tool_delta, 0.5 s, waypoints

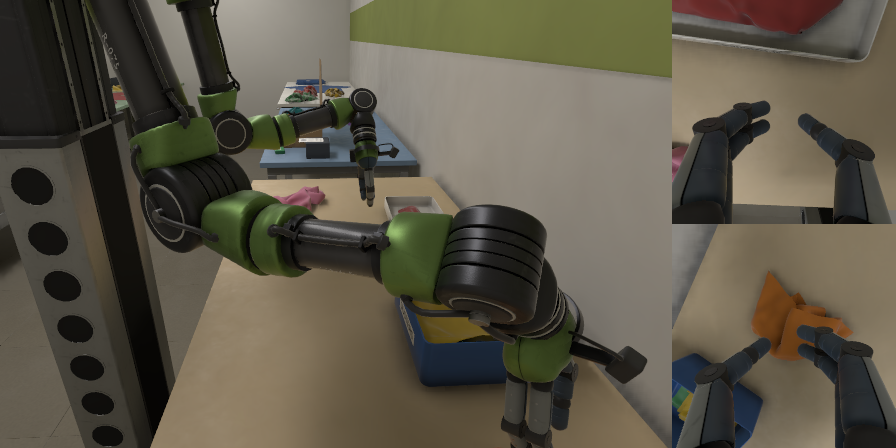R 221 375 318, 22 97 -11, -71 8 -70, 28, tips 0 -23 145, 12 22 147, -12 22 147. L 87 393 1065, 9 100 0, 5 0 -100, 30, tips 0 24 145, 12 -23 146, -12 -23 146. Base. Camera 524, 0 40 91, 100 0 0

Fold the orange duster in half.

R485537515499490472500t500499500i500500500m500500500 L500500500500500500501t500500500i500500500m500499500 B500500500
